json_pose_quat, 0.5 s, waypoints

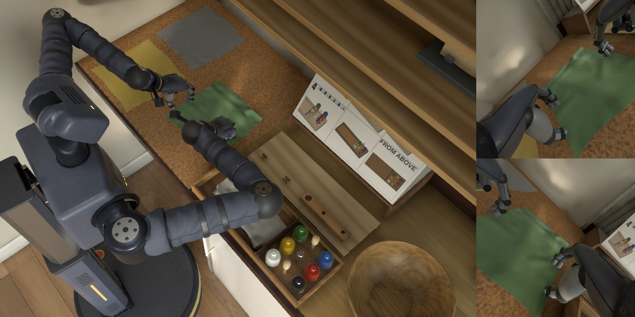R 470 32 43, 7 2 -100, 95 29 8, 45, tips 15 17 125, 24 76 125, 6 77 126, -10 40 66, -21 39 60. L 437 229 43, 8 0 -100, -100 5 -8, 44, tips 16 -16 124, 24 -76 125, 6 -76 126, -10 -40 66, -21 -39 60. Base. Camera 67 -691 1332, 27 42 -87, 84 -55 0
{"right": {"position": [0.470, 0.032, 0.043], "rotation": [0.023, 0.596, 0.802, 0.031], "gripper": 0.045, "thumb": [0.015, 0.017, 0.125], "index": [0.024, 0.076, 0.125], "middle": [0.006, 0.077, 0.126], "ring": [-0.010, 0.040, 0.066], "little": [-0.021, 0.039, 0.060]}, "left": {"position": [0.437, 0.229, 0.043], "rotation": [0.027, -0.689, 0.723, -0.029], "gripper": 0.044, "thumb": [0.016, -0.016, 0.124], "index": [0.024, -0.076, 0.125], "middle": [0.006, -0.076, 0.126], "ring": [-0.010, -0.040, 0.066], "little": [-0.021, -0.039, 0.060]}, "base": [0.000, 0.000, 0.000]}

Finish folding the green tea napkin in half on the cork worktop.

{"right": {"position": [0.514, 0.044, 0.053], "rotation": [0.009, 0.596, 0.803, 0.012], "gripper": 0.044, "index": [0.024, 0.075, 0.125], "middle": [0.006, 0.077, 0.125]}, "left": {"position": [0.485, 0.238, 0.054], "rotation": [0.010, -0.690, 0.724, -0.012], "thumb": [0.015, -0.018, 0.124], "index": [0.024, -0.075, 0.125], "little": [-0.021, -0.039, 0.059]}}
